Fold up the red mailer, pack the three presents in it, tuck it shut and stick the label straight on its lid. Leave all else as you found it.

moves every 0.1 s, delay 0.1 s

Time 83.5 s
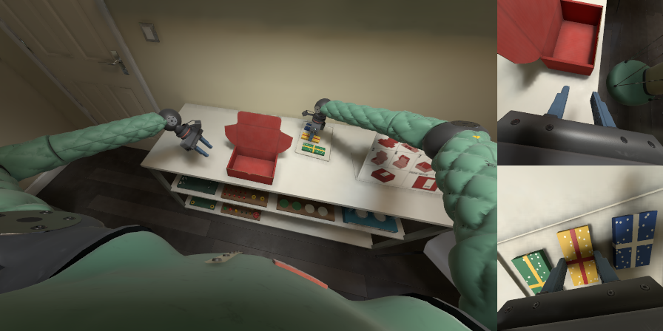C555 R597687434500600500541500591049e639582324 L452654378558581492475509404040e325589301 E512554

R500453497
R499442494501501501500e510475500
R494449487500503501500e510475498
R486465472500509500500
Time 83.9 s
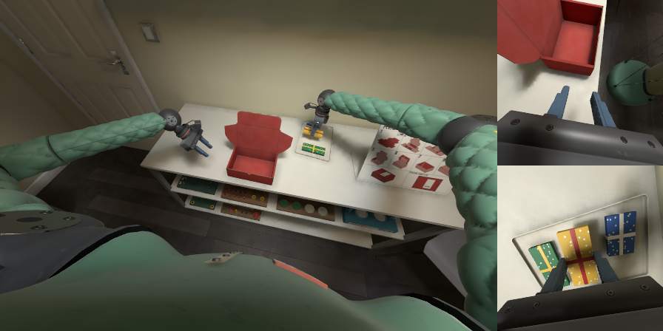C555 R596672433500600501542499591049e645575321 L452654377558581492475509404040e325589301 E512554

R477486455499514500500
R473497447499517501500e516500485
R472499444500518501500e515501485
R471500442500518500500e513503486
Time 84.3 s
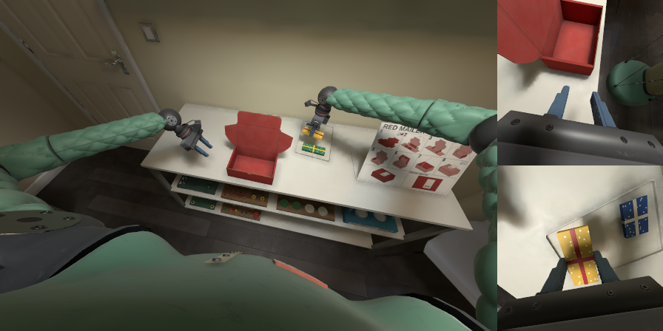C555 R588663417500600501558499582049e654568315 L452654378558581492475509404040e325589301 E512554

R470500442499518501500e510506488
R470500443499517501500e508506490
R471500443499518500500e507506491
R470500445499518500500e504508494
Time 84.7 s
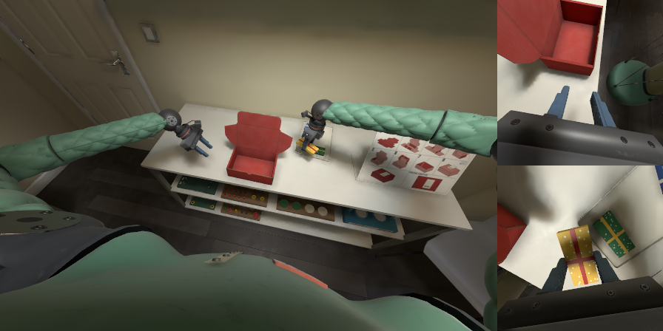C555 R575663393500600501577499564049e661569307 L452654378558581492475509404040e325589302 E512554

R468500448500518501500e500511497
R462500459500518501500e492512506
R457499472500518501500e482513517
R450499487499517500500e471515528
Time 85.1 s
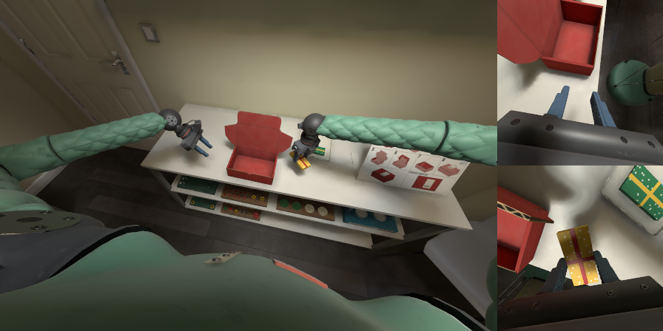C555 R560663372500600501591499540049e662572306 L452654378558581492475509404040e325589302 E512554

R444499500499517500500e462516535
R440498508500517501500e455516538
R440498511501517501500e453517536
R439498511501518500500e449515536
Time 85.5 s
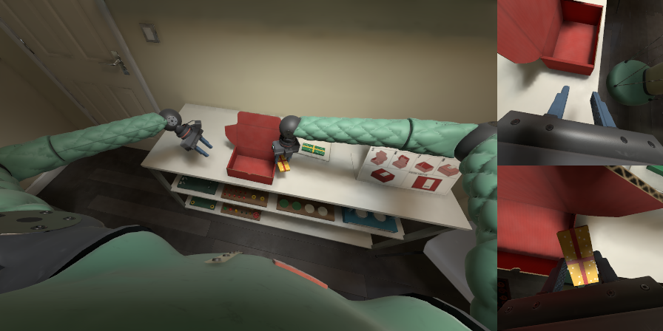C555 R537663371500600500599500515049e648578319 L452654378558581492475509404040e325590302 E512554

R439497512501518500500e446515534
R439497512500517501500e444515531
R442500511500516501500e447515526
R455512508501513501500e455519518
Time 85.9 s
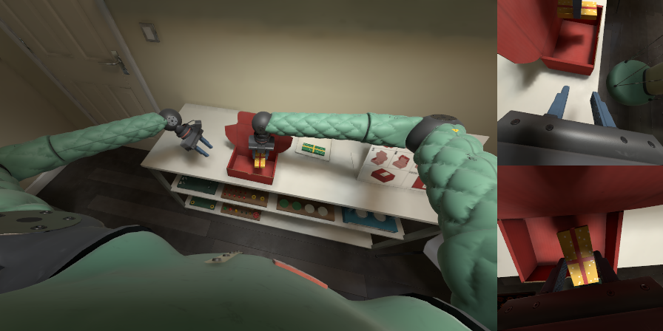C555 R511663376500600500599500489049e627583332 L453654378558581492475509404040e325589302 E512554

R472527505501508500500e468524508
R489540501501504500500e479526501
R499544499e486525497
R502540499500500501500e489523496
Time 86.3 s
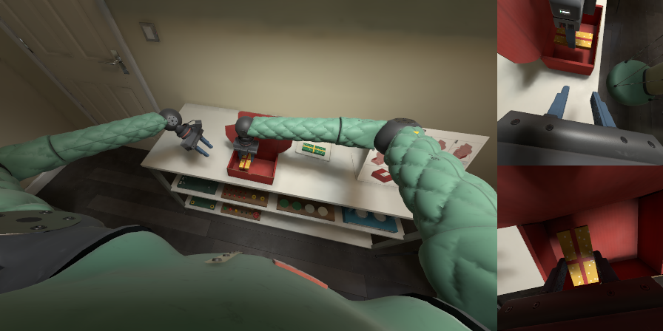C555 R497674379501600500597499476049e614592337 L453654378558581492475509404040e326589302 E512554

R501529499500500501511
R500515499
R501503499
hold
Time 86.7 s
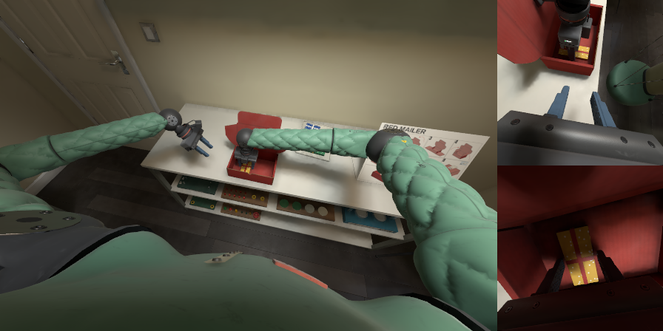C555 R497687379500600500597500475060e611599335 L453654378558581492475509404040e325589302 E512554

hold
hold
R501477499
R501455499500500500512e503479507
